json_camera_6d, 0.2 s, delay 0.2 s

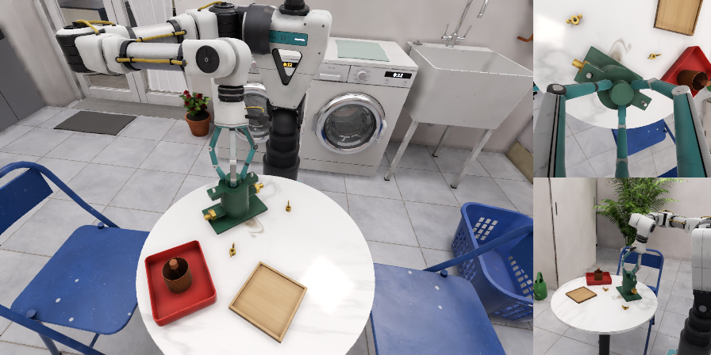R -88 3 692, -3 90 44, -79 25 -56, 39, tips 0 -26 199, 21 12 199, -24 14 199. Camera 594, 4 -76 -65
{"arm": {"position": [-0.088, 0.003, 0.692], "rotation": [0.608, 0.370, -0.702, -0.793, 0.245, -0.558], "gripper": 0.039, "thumb": [0.000, -0.026, 0.199], "index": [0.021, 0.012, 0.199], "middle": [-0.024, 0.014, 0.199]}}

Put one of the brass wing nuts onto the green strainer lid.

{"arm": {"position": [-0.085, -0.016, 0.676], "rotation": [0.597, 0.375, -0.709, -0.802, 0.244, -0.546], "gripper": 0.052, "thumb": [0.000, -0.033, 0.199], "index": [0.028, 0.016, 0.199], "middle": [-0.029, 0.017, 0.199]}}
